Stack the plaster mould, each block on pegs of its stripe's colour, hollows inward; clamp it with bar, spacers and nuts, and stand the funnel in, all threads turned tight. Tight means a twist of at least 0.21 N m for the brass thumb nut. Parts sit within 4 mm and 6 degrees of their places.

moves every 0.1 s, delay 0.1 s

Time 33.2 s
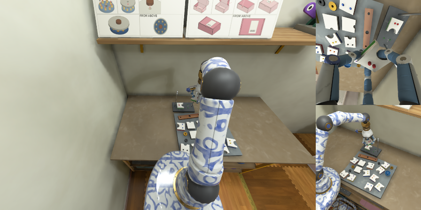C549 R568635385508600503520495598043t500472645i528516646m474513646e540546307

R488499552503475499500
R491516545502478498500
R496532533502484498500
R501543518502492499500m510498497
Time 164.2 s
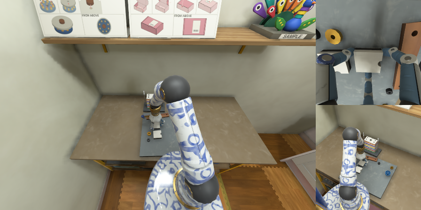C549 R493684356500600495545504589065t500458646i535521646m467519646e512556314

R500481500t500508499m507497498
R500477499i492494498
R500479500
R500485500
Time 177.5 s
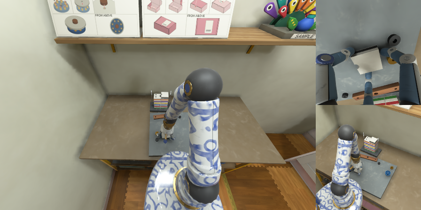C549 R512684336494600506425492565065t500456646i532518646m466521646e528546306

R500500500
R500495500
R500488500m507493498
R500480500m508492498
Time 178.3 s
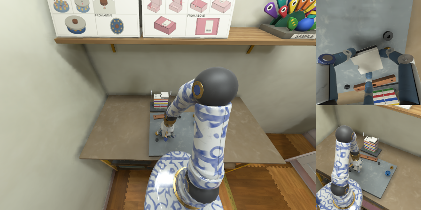C549 R512675336494600506425491565062t500459647i530517646m466522647e532540297

Ri496499499m507491498
hold
hold
R499494507
R498486515500501500500
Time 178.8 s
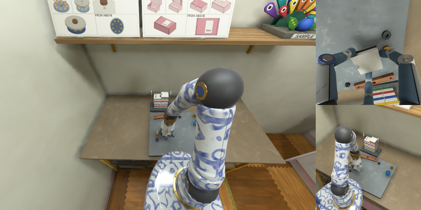C549 R512673336494600506425491565062t500459647i530518646m466521647e532539296

R496477526500502500500
R495471534500502500500
R495467539500502499500
R495466540500503499500
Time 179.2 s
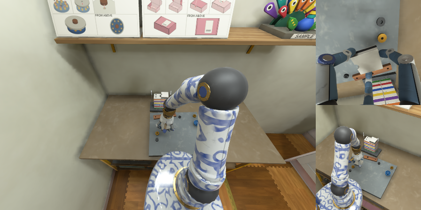C549 R510665346494600506426492567062t500459647i530518646m466521647e533539294

R494465540500503500500
R494465540500503500500
R495466540501503500500
R494466541501503500500
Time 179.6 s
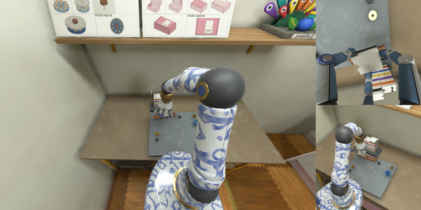C549 R508650363495600505429493570062t500459647i530518646m466521647e533540297

R494469543500503500500
R494474546500503500500i498499500m506491498
R493481549501503500500
R493486551501503500500
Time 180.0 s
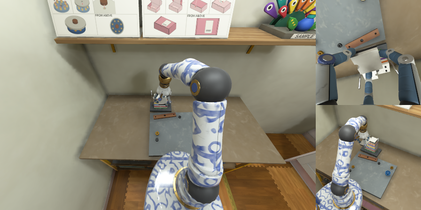C549 R505637381495600505432493573062t500459647i530518646m465521647e532545305

R493491550501503500500
R493496546501502500500
R495499535501502500500
R497500523
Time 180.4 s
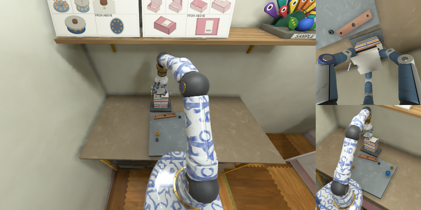C549 R502633401496600505435493575062t500459647i530518646m465521647e528559321

R498499512
hold
hold
R501499499501500500500
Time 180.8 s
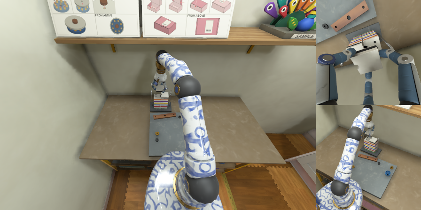C549 R501633408496600506436493576062t500459647i530518646m465521647e526565326

hold
R500499500
R499501500
R497506500
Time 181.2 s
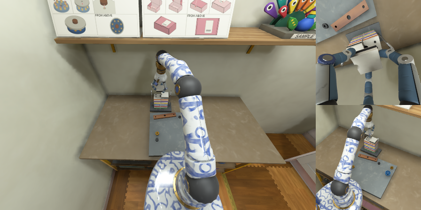C549 R501633408496600507436492576062t500459647i530518646m465521647e526564326

R495512500
R492519501
R490523501
R491520501
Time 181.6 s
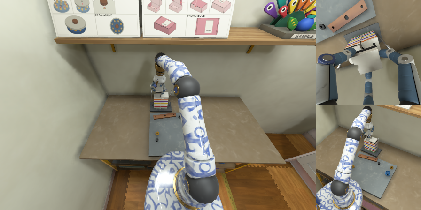C549 R499638408496600506436493576062t500459647i530518646m465521647e525566327

R493514500i499500500
R497507500
R499502500
hold
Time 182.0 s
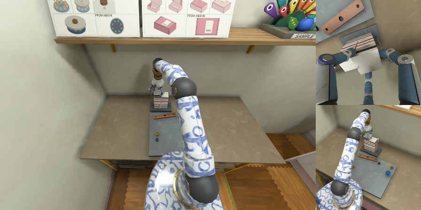C549 R496644408496600506436493576062t500459647i530518646m465521647e524568328

hold
R498501502499499502500
R497503504499498503500
R498507504499498502500
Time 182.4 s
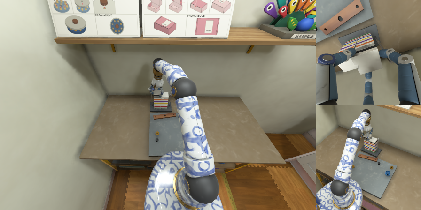C549 R495645409494600506435492575062t500459647i530518646m465521647e524569328

R499509502
R501510501
R503509501
R503508500
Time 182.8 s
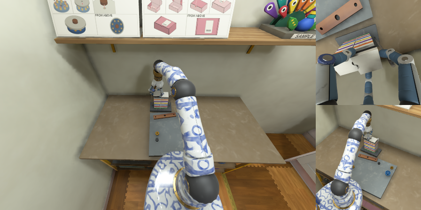C549 R495649410493600505434492575062t500459647i530518646m465521647e524572330

R501506500
R500506499
R500506499
R501504499
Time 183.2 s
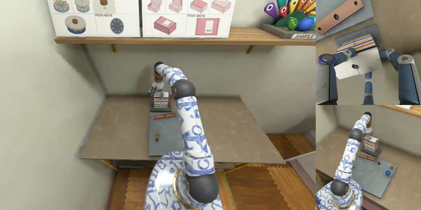C549 R496652410493600505434492575062t500459647i530518646m465521647e524572331

hold
R500500500
hold
Rt500506499m505494499
Rt500502500i499500500m502498500
Rt500499500i501500500m499500500
Rt500499500i501501500m499500500
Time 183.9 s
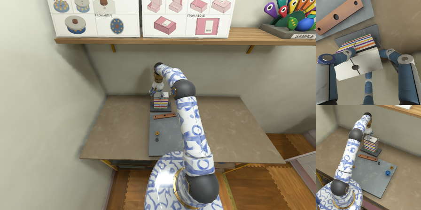C549 R496652410493600505434492575063t500458647i530519646m465522647e524572331

Rt500498500i502501500m498500500
Rt500498500i503502500m498501500
Rt500496500i503502500m497501500
R500500500t500497500
Rt500499500i505502500m499500500
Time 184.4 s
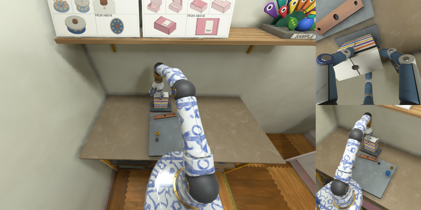C549 R496653410493600505434492575071t500454647i533521646m462523647e524573331

Rt500501500i505502500
hold
hold
R500491500
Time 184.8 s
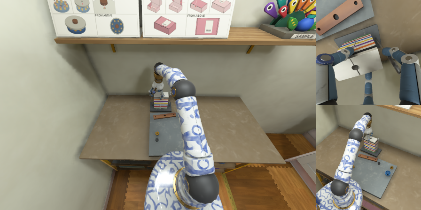C549 R496653410493600505434492575073t500455647i538522646m461523647e524573331

R501481499
R506471497
R511465494500502500500t500503500i498498501m502498500
R517464484499508500500t500505500i496497501m504497500
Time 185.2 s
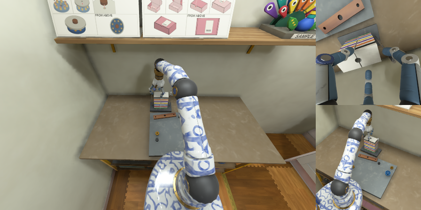C549 R497644409493600505434492575073t500455647i538522646m461523647e525570329

R520467474498515500500t500501500i499499500m501499500
R519480467498521500500t500505499i494497499m506497499
R515494466497524500500t500502500i499499500m502499500
R513504468497526500500t500504499i496498499m504498499
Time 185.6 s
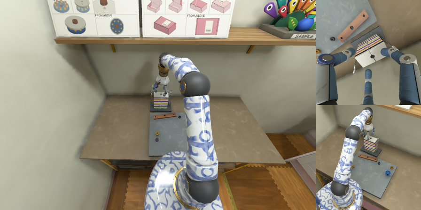C549 R505633398494600505454493589064t500460646i534520646m466520646e529556319

R511510471497527500500t500500501i501500500m499500500
R509515476497527500500t500499500m499500500
R507520480497526500500t500499500
R506525484498526500500
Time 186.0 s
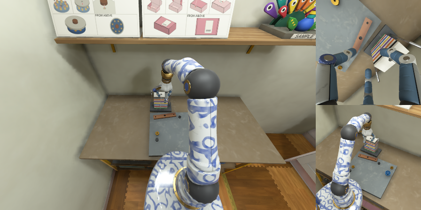C549 R509638386496600503492496600063t500460647i534519646m466519646e530548310

R505529487498526499500
R503533490498526499500
R502537493498527499500
R502538495499527500500
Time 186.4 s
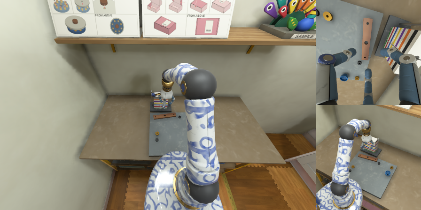C549 R511651381498600502531499595063t500460646i534519646m466519646e527548310

R502539495499526500500
R502539495499526499500
R502537495499525499500
R502529496500520499500
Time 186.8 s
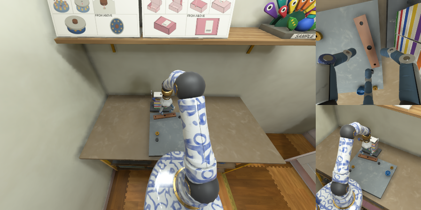C549 R512670379500600500568500573063t500460646i534519646m466519646e522555316

R501520497500514499500
R500510498500507500500
hold
hold
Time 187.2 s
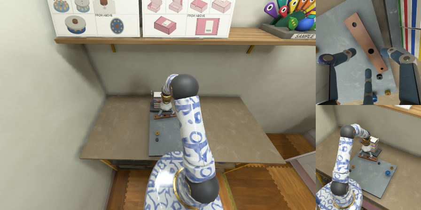C549 R513675378500600500577500563063t500460646i534519646m466519646e520558318

R500500500500500500500
R500501500
R500506500
R500513500
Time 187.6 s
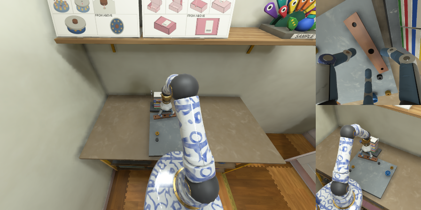C549 R513676378500600500577500563063t500460646i534519646m466519646e520558318

R500517500
R500517500
R500515500
R500513500
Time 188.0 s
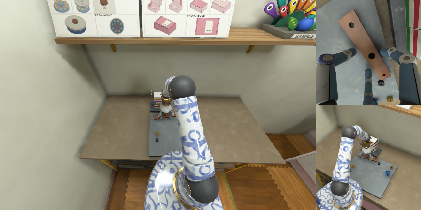C549 R513683378500600500577500563063t500460646i534519646m466519646e519562322

hold
R500502500
hold
Rt500505500i495498500m505498500
Rt500511500i491495500m510495500
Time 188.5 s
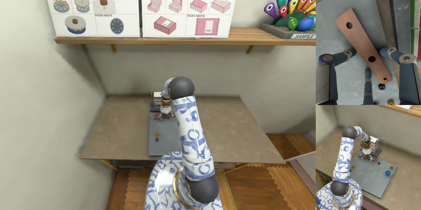C549 R513685378500600500577500563063t500460646i534519646m465519646e519563323

Rt500511500i490495500
Rt500502500i497498500m503498500
Rt500502499i494496498m504498499
Rt500505497i491494496m507497497
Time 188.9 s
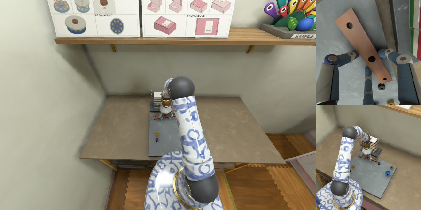C549 R513685378500600500577500563049t500468647i529517647m472515646e519563323

R500497499
R500491499t500507498i489493497m508497498
R501484500m507499499
R501478500i489492497m507500499
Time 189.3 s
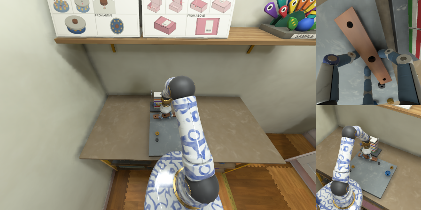C549 R513682378500600500577500563043t500472645i528516646m475512645e519561321

R500478500m506501499
R500481500
R500488500t500504499m506502499
hold
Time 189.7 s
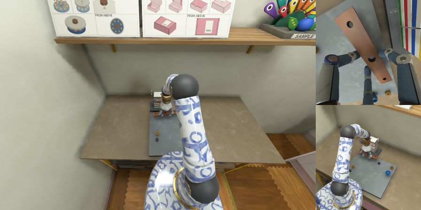C549 R513674378500600500577500563043t500472645i529516647m476513645e520557318

hold
hold
R500491499m506502499
R500480497
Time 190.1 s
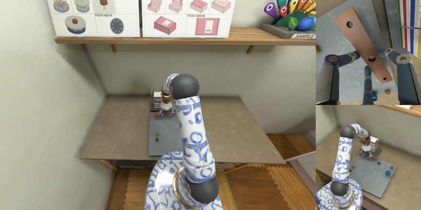C549 R513674378500600500577500563043t500472645i529516647m476513645e520557318

R500467495
R500457492
R500451491
R500448491t500503500m506503499
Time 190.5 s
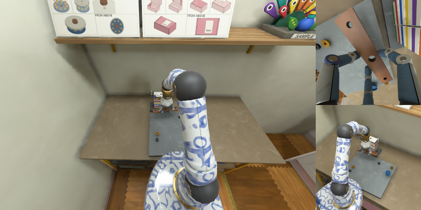C549 R513659375500600500577500564043t500472645i529516647m476513646e521550311

R500448492
R499450495t500504499i488494496m506497498
R494460509500503500500
R488475525499505500500
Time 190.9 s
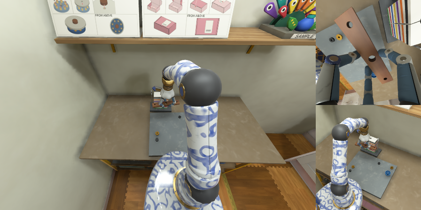C549 R511636375500600501578500562043t500472646i529517647m476512645e524542300

R483489539499506500500
R481498546500507500500i489492496m506501498
R482502546500507500500
R483502542501507500500
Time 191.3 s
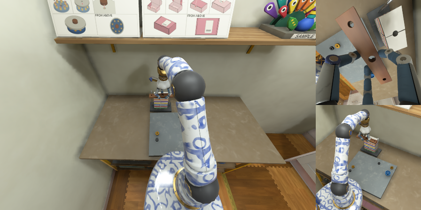C549 R505633390500600499583500555042t500472646i529517647m476511645e520550310

R488502532501505500500
R492501521501503500500
R496501511
Ri489492496m506502499
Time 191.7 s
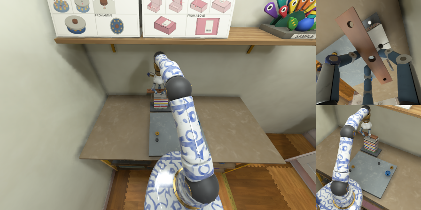C549 R500634401501600499587500550042t500472646i529516647m477511645e516563322

hold
hold
R503501504
R506502509
